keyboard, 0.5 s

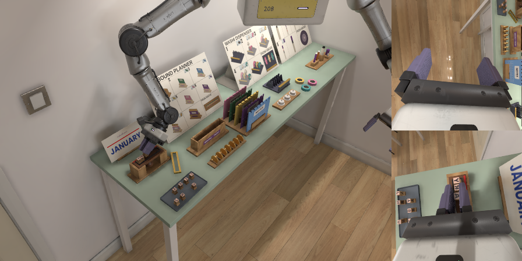R -206 909 926, -53 62 -58, -74 0 67, 13. L 630 726 798, -66 68 -32, -58 -19 79, 94. Camera 1024, 0 66 75, 100 0 0

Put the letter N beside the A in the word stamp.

R> a1 f4 x13
